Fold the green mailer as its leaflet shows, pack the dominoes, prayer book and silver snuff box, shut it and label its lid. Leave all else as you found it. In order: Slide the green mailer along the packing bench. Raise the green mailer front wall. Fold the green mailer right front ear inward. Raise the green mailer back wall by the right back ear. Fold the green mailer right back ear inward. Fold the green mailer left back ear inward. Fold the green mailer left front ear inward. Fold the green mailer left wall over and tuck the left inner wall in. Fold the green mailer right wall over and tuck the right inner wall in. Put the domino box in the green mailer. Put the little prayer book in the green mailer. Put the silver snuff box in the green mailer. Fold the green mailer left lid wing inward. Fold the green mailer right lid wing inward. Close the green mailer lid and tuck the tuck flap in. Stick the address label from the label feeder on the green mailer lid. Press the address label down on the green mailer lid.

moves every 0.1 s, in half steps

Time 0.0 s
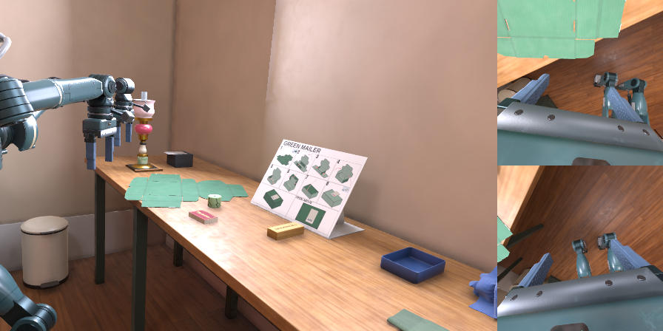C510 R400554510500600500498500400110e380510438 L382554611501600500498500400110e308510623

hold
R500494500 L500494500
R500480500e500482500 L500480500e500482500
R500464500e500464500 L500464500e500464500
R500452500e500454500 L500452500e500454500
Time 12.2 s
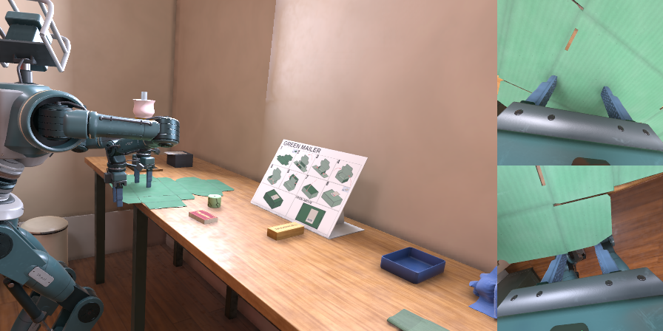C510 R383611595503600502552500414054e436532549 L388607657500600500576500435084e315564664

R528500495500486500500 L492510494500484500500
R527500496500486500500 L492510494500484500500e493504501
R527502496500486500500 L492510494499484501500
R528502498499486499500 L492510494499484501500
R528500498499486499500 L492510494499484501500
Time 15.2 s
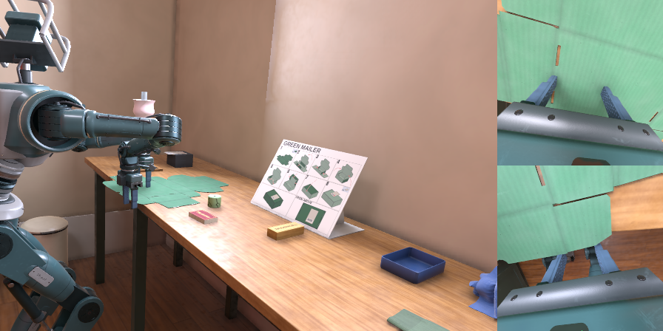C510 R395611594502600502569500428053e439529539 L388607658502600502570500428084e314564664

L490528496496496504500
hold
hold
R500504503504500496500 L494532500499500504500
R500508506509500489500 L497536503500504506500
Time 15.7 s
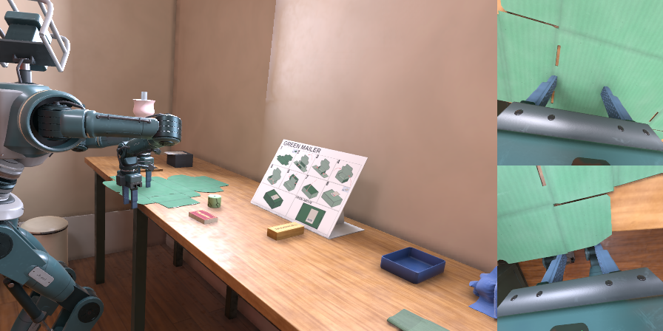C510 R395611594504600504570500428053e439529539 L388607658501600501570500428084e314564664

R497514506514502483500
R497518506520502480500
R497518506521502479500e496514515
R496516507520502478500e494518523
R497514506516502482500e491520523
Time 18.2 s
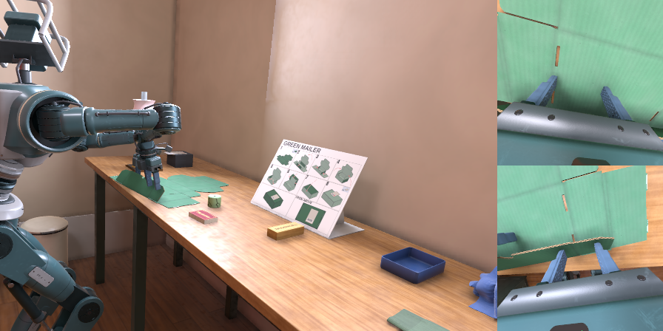C510 R413596613515598514568500427054e438521542 L388607658500600500569500428083e315564664

R508506506500500500500
R500498489504500496500
R493492467509500492500
R494494439511500486500
R497502419513502485500e512492432
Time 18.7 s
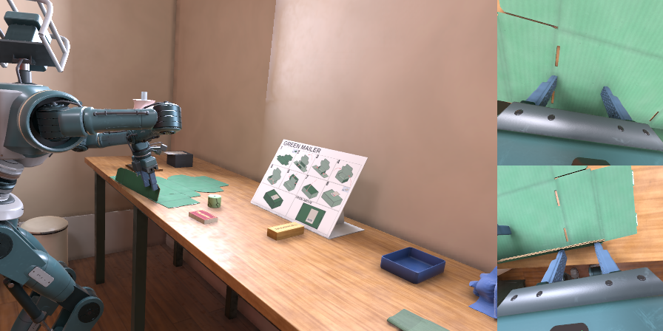C510 R411595606521596520568500427054e440520536 L388607658500600500569500428083e315564664

R504516415506500494500
R511526425496500504500
R525524454489500511500
R537510484486500514500
R544496516483500517500
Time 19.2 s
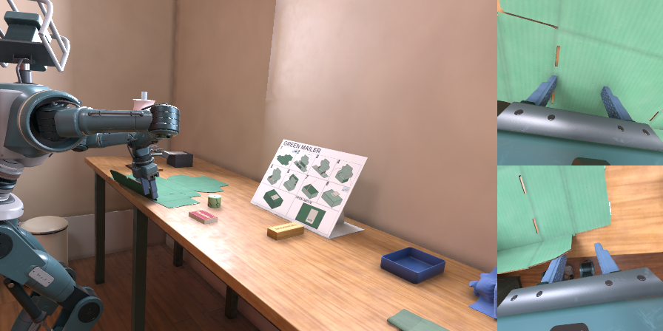C510 R417598591517597516568500427054e441521520 L388607658500600500569500428083e315564664

R543488539481500518500
R532488556480500520500
R519488562480500520500
R501492566487500515500
R485500568493502510500
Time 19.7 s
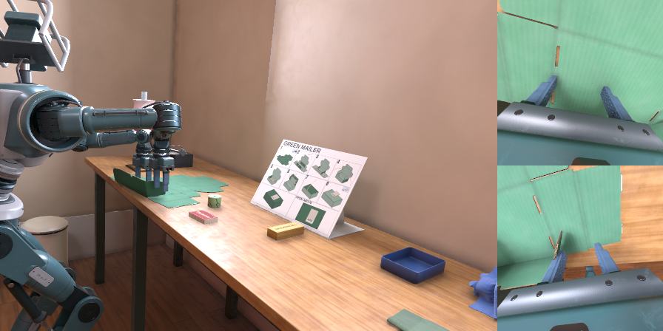C510 R421595606501600501568500427053e440520534 L388607658500600500569500428083e315564664

R470508560496502504500
R457514550e484504561
R447520535e485504548
R442524520e487504538
R449526505
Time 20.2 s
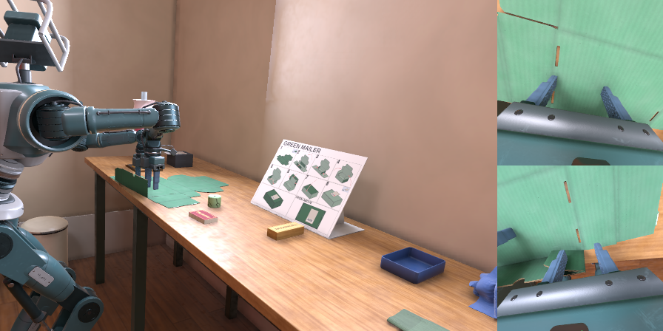C510 R409597615500600501568500427051e436521548 L388607658500600500569500428083e315563664

R466528497
R494522497
R534500500
R565480487
R581478471
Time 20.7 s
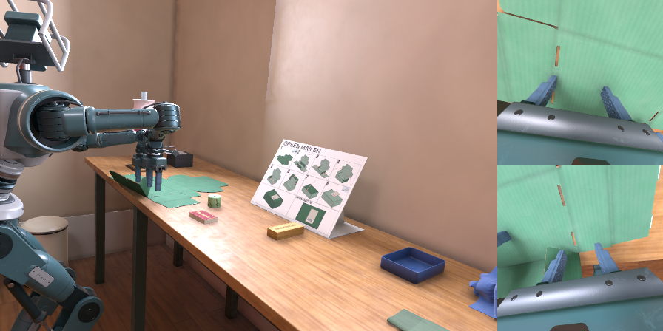C510 R414597612500600500568500427054e437521546 L388607658500600500569500428083e315564664

R581486460
R575496460
R584506486
R595512517497500497500
R600516534e494508531
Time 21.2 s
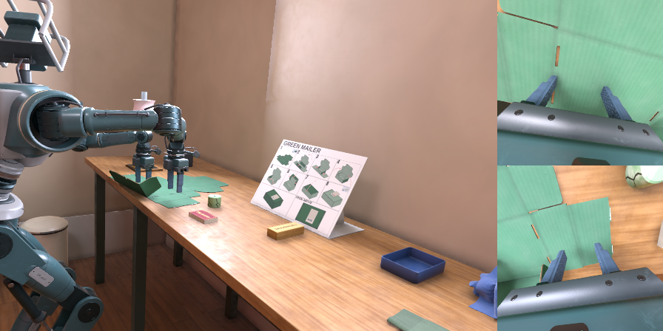C510 R437596609501600499568499427054e440522536 L388607658500600500569500428083e315564664

R600518537496498499500
R596522541
R587528546499500499500
R570528543
R548524535
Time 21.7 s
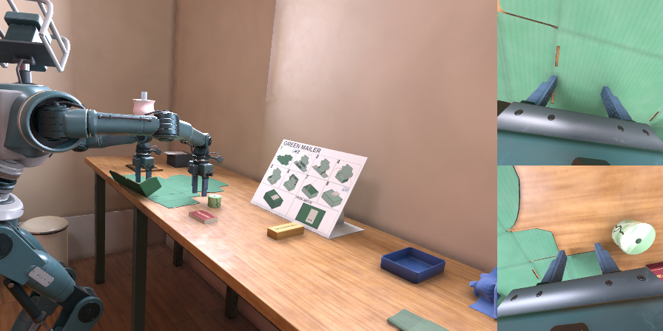C510 R459601618501600498568497427054e436528550 L388607658500600500569500428083e315564664

R525516523
hold
hold
hold
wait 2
R503506503
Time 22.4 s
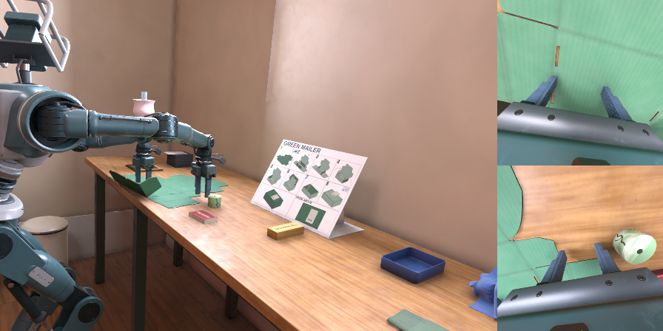C510 R460602620502600498568497427054e434530553 L388607658500600500569500428083e315564664

R504508504
hold
R503504503
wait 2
R503514503
R501524504
